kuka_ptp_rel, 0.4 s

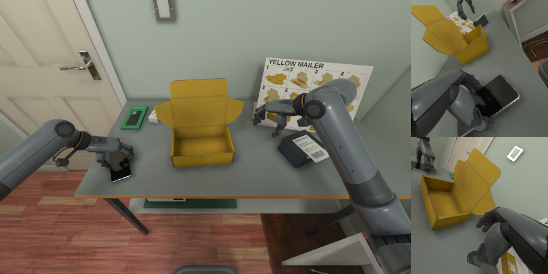R joints 18 41 -4 123 58 -84 -2, 554 -216 151, 7 7 -99, 77 63 10, 60, tips 17 9 124, 27 85 125, 6 85 125, -16 85 121. L joints 6 68 -9 106 96 -66 -49, 501 342 17, 1 -2 -100, -44 90 -2, 70, tips 16 -3 123, 27 -89 125, 6 -90 124, -13 -42 57. Torso joints 620. Base. Head 0 47. Camera 130 0 554, 68 0 -73, 0 -100 0

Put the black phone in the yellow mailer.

R: GRIP(60.1)
L: PTP_REL {A1 0.34, A2 2.73, A3 3.47, A4 2.35, A5 2.48, A6 -2.62, A7 2.83}
L: GRIP(55.1)
